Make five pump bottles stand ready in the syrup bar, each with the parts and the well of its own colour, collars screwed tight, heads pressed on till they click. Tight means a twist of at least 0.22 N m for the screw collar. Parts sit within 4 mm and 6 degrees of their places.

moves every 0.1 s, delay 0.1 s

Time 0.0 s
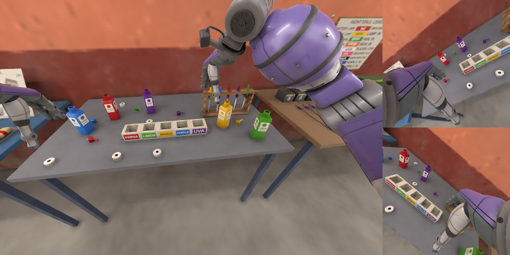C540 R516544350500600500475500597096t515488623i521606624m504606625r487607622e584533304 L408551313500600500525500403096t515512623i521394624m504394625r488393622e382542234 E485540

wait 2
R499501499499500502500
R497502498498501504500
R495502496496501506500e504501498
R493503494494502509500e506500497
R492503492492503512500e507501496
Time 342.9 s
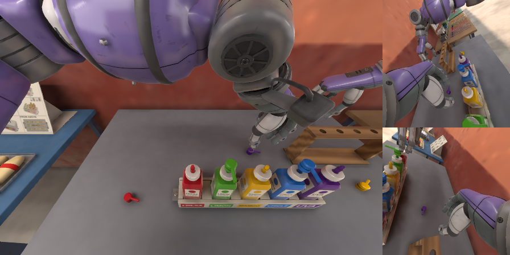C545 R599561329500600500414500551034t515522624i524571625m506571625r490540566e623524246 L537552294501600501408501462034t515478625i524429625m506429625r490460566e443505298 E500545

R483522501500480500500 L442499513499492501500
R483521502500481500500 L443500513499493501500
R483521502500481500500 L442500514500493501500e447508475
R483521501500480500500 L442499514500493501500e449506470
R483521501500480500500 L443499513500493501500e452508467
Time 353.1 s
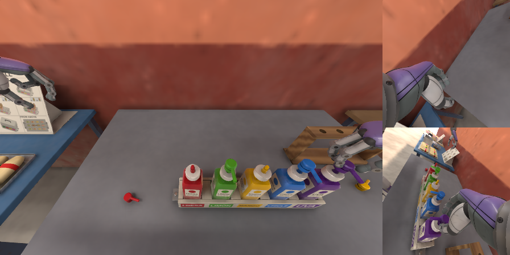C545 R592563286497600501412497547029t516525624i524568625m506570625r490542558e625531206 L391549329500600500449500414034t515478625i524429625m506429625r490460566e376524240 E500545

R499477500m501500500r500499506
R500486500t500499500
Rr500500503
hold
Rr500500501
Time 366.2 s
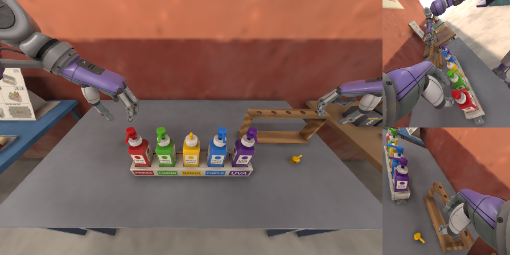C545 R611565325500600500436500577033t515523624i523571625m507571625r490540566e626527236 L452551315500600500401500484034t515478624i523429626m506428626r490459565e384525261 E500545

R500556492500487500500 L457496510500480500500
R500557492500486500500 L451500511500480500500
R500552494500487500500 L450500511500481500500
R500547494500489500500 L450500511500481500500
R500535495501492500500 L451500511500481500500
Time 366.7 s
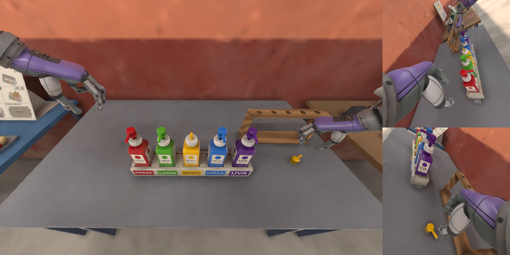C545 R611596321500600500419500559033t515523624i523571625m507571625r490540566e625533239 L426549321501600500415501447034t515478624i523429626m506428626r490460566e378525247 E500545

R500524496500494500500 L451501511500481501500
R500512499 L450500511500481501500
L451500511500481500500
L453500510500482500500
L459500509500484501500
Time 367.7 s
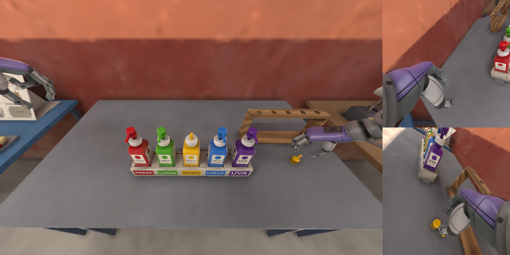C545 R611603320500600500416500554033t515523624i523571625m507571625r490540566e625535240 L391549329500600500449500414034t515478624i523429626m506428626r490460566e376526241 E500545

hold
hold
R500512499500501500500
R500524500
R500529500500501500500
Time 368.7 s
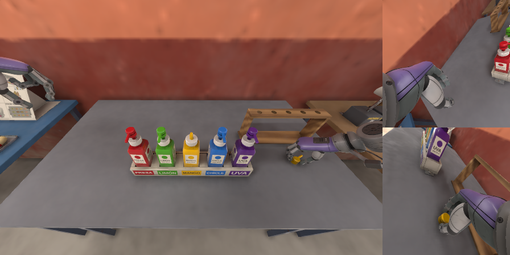C545 R611616320500600500417500556026t515526624i524568626m507567625r490540566e624538243 L391549329500600500449500414034t515478624i523429626m506428626r490460566e376526240 E500545

Ri500495500
Rt500499501i499500500m500501501
R500498500t502512497i499496498m499498498r500500498
R500486500500503500500t503523492i499492497m499493496r500500497
R500470500500507500500t502518494i499492498r500500497
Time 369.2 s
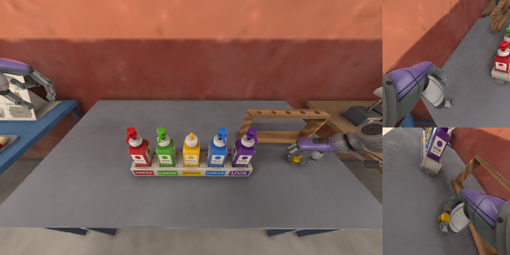C545 R611616320500600500417500556020t515531624i523566625m506565624r490540565e623538244 L391550329500600500449500414034t515478624i523429626m506428626r490460566e376526240 E500545

R500456500500511500500i499490497r500500497
R500449500500513500500i499488497m500492498r500500497
R500445500500515500500t501517495m500491498r500500497
R499444500500515500500t502520493i498487496m500490497r500500497
R498443501500516501500t502523492i498486496m500490496r500501497
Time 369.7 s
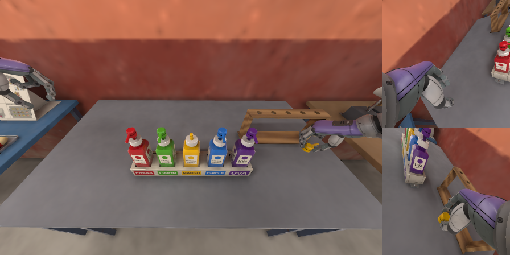C545 R611592320500600500431500573017t515532623i524565625m506563625r490540561e626531234 L391549329500600500449500414034t515478624i523429626m506428626r490460566e376526240 E500545

R495444502500517501500t502524491
R488449504500518500500t502525490i498484495m500489495r500501497
R480454506500519500500
R470462509500519500500
R461469512500519501500i497485495r500501499
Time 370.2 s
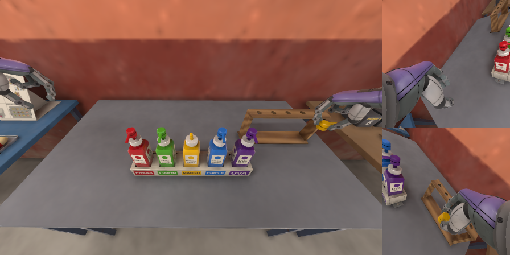C545 R605565322501600501458500591017t515532623i525565625m506563625r490542556e627527228 L391549329500600500449500414034t515478624i523429626m506428626r490460566e376526241 E500545

R453480514500519501500t503524491m499489496
R448488515499518501500
R446495514500517500500t503522492i497486496m499490496
R445498513500516500500e488499544
R445500509500516500500t503521493e484498546
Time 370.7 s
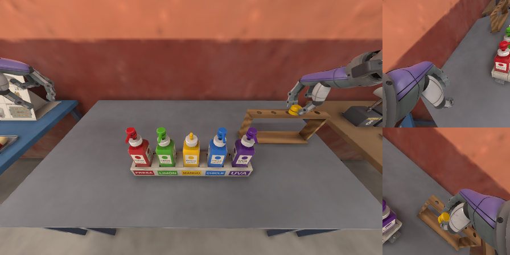C545 R580557329501600500489500599017t515532623i524565625m505563625r490543556e624527243 L391549329500600500449500414034t515478624i523429626m506428626r490460566e376526240 E500545

R443500506500516501500t503520493i498487496m500491497e479497549
R444500501500513501500i499487496m501492497e476494546
R443500497500509500500t502519493m501493497
R444500493500507500500i499488496
R446501489500506500500t502518494
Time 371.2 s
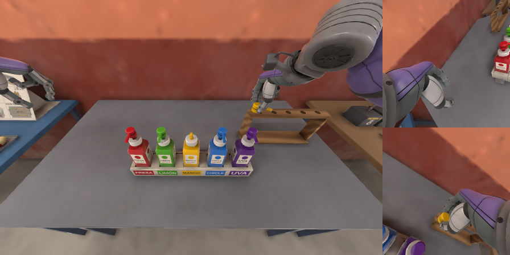C545 R550556330500600500511500599017t515532624i524565626m506563625r490543556e613525267 L391549329500600500449500414034t515478624i523429626m506428626r490460566e376526240 E500545

R446500485500505500500
R445500482500504500500e459491537
R446500480499504500500t502520493e457483533
R447500480499505500500e454473529 Le499499500
R452502482500505500500e454466521 Le500500499
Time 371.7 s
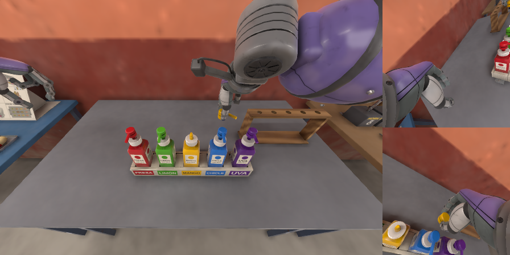C545 R519556321500600500521500598017t515531624i524565625m507563625r490543556e589517289 L391549329500600500449500414034t515478624i523429626m506428626r490460566e376526240 E500545

R458505484500504500500e459463513
R472511489500503500500e471474507
R488514496500502501500e485491503
R497510499e497502502
hold
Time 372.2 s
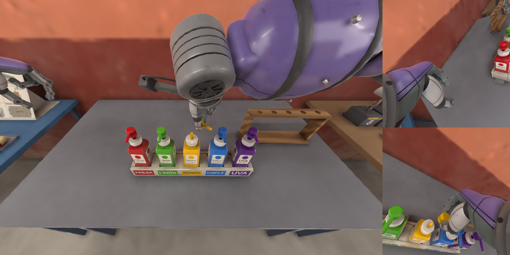C545 R507561316500600500526499597017t515531624i524565625m507563625r490543556e576507293 L391549329500600500449500414034t515478624i523429626m506428626r490460566e376526241 E500545

hold
Rt503521493i497487496
R500500500
R500500500500501500500
R494502497501500500500
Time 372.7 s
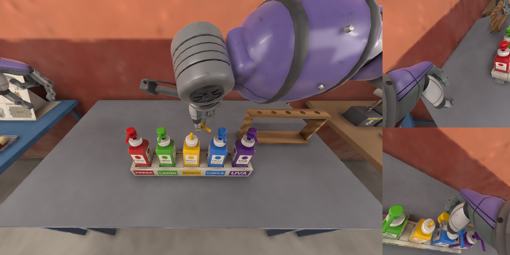C545 R507562316500600500526500596017t516532624i523565625m506563625r490543556e576508294 L391549329500600500449500414034t515478624i523429626m506428626r490460566e376526240 E500545

R484504492503500499500e481494505
R483505491503500499500e479490504
R490504495e487491501
R498503499e496494499
R501504501e499497499
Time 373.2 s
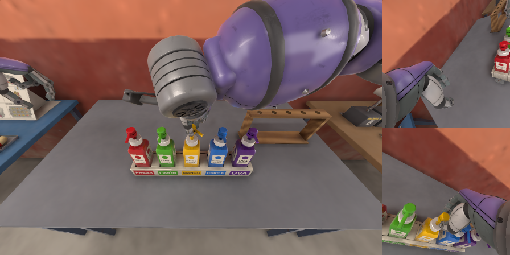C545 R501563314501600504526496596017t516532624i523565625m506563625r490543556e569505295 L391549329500600500449500414034t515478624i523429626m506428626r490460566e376526241 E500545

R500504500
R500504500
R500504500
hold
hold
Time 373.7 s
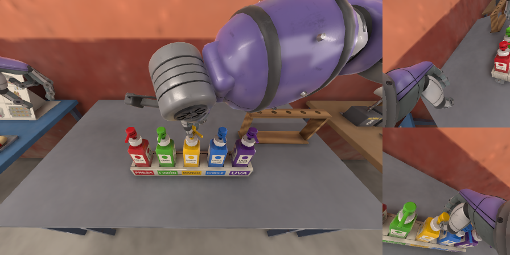C545 R501565314501600504526496596017t516531624i523565625m506563625r490543556e569505295 L391549329500600500449500414034t515478624i523429626m506428626r490460566e376526241 E500545

hold
R500505500
R501509500
R501511500t501520493m500494498
R501512501
Rt501522492m500493498
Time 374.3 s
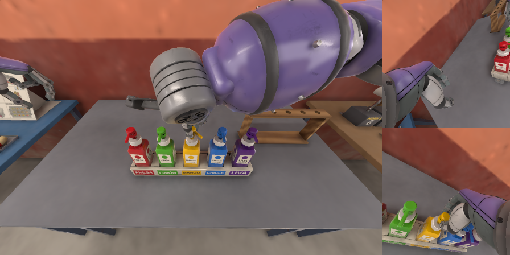C545 R501566314500600504526496596017t516532624i523565625m506563625r490543556e569506296 L391549329500600500449500414034t515478624i523429626m506428626r490460566e376526241 E500545

R501505500
R501502500498499500500
R501501501496501500500t502523491
R500501501496511500500e489495501
R499501500498523500500t502522492e476483500
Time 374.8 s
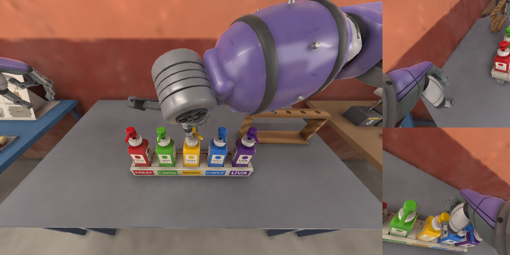C545 R502566314500600502526498596017t515532624i523565625m507563625r490543556e569506295 L391549329500600500449500414034t515478624i523429626m506428626r490460566e376526241 E500545

R499502500500539500500e461476499
R499502500500548500500e456479498
R499501500500545499500t505520493i498488496e461486498
R499501500500534499500t505519493m499493497e472490497
R500502500501519498500e479491496
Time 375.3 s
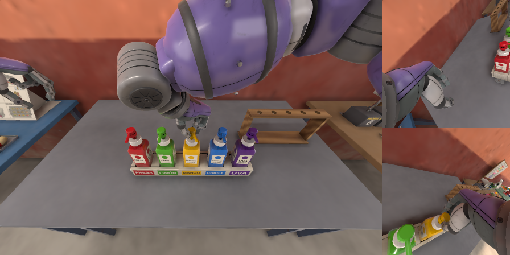C545 R501566314500600500582500558017t513532624i524565625m507564625r490543556e550496294 L391549329500600500449500414034t515478624i523429626m506428626r490460566e376526241 E500545

R500502500502507497500e485490495
hold
R500501500t505523492i498487496m500492497
Ri498486496
Rt506523491
Rt504518494i498490497m500494498
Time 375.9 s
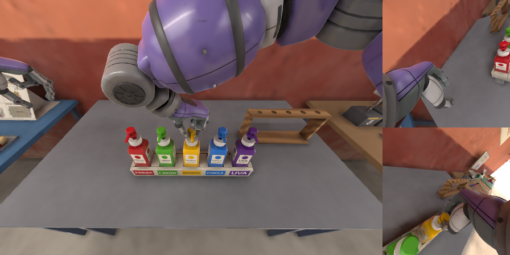C545 R501567314503600502587496548017t514532623i524565625m506563625r490543556e546493293 L391549329500600500449500414034t515478624i523429626m506428626r490460566e376526241 E500545

Rt501506498i499496499m500498499
Rt500499500i500501500m500501500
Rt500499500i500501500m500501500
Rt500499500i500502500m500502500
Rt500498500i500502500m500503500
Ri500502500
hold
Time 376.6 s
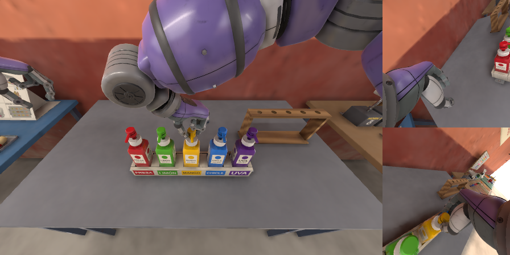C545 R501567314503600502587496548023t514528624i524568626m506566625r490543556e546494293 L391549329500600500449500414034t515478624i523429626m506428626r490460566e376526240 E500545

R500498500t500497500i500502500m500503500r500500501
R500486500499498501500t501495501i500503500m500504500r500499505
R501472500498495503500r500497506
R506461501498489503500m500502500r500498507
R513459502499484501500r500499505
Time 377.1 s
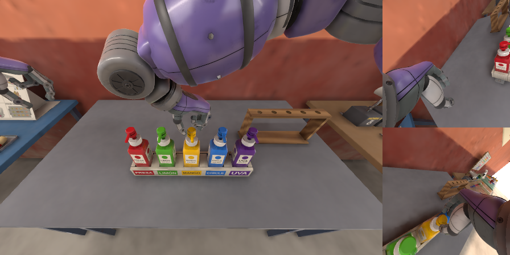C545 R501561314501600501586499551032t514524624i524571626m506570625r490541560e549491292 L391549329500600500449500414034t515478624i523429626m506428626r490460566e376526240 E500545

R524470503500482500500t500499500r500500504e538484486
R533487504500481500500t500498500i500502500m500502500
R543496506500481500500t500492500i500507500m500507500
R548500506500481500500t500487500i500512500m500513500
R552500507500481500500t500484500i500515500m500516500e565513475
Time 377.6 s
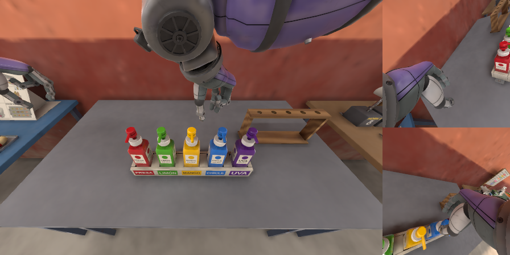C545 R517549316500600500563500578042t515518625i524576626m506576625r490540566e577487283 L391549329500600500449500414034t515478624i523429626m506428626r490460566e376526240 E500545

R553500507500481500500e565519470
R552500506500481500500e564532469
R551501506500481500500
R553501507500481499500e553539460
R553500507500481499500i500501500e546539456
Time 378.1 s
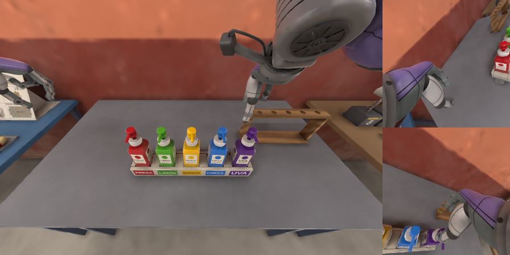C545 R544549319500600500533500595069t514505625i524589626m506589625r490540566e609503265 L391549329500600500449500414034t515478624i523429626m506428626r490460566e376526240 E500545

R552500506500481500500
R552500507500481500500
R552500507500481500500
R551500507500481499500
R552500507501481499500
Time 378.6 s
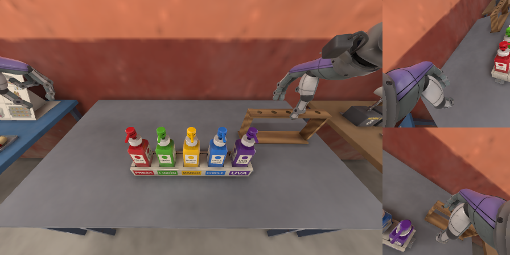C545 R571549323500600500499500600070t514504625i524589626m506589625r490540566e623518244 L391549329500600500449500414034t515478624i523429626m506428626r490460566e376526240 E500545

R553500507501481500500
R552501506500481500500
R551500507500481499500
R548500507500482499500
R543500506500483500500
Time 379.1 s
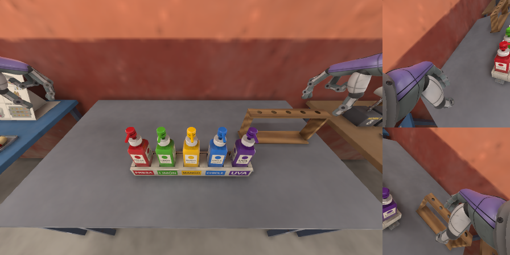C545 R598549326500600500466500594070t514504625i524589626m506589625r490540566e626523236 L391549329500600500449500414034t515478624i523429626m506428626r490460566e376526240 E500545

R532500504500487500500
R521500503501492499500
R511500501
R504500500500499499500
hold
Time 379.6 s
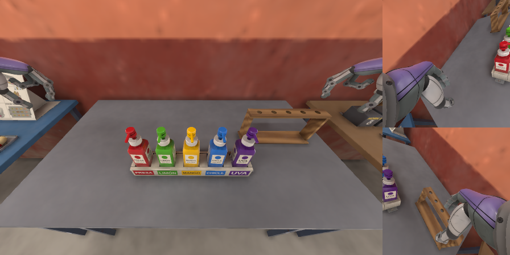C545 R611549328500600501451499587070t514504625i524589626m506589625r490540566e625523238 L391549329500600500449500414034t515478624i523429626m506428626r490460566e376526240 E500545

hold
hold
hold
hold
hold
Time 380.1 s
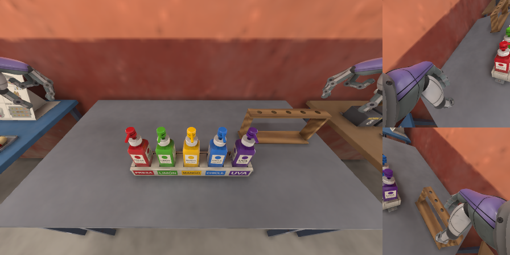C545 R611549328500600500451500587070t514504625i524589626m506589625r490540566e625523238 L391549329500600500449500414034t515478624i523429626m506428626r490460566e376526240 E500545

hold
hold
hold
hold
hold
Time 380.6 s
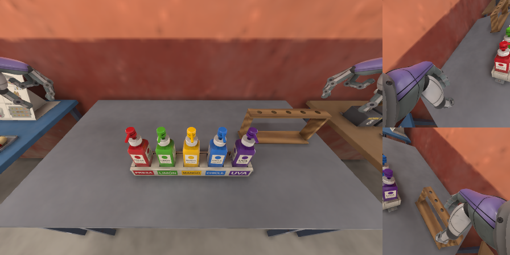C545 R611549328500600500451500587070t514504625i524589626m506589625r490540566e625523238 L391549329500600500449500414034t515478624i523429626m506428626r490460566e376526240 E500545

done
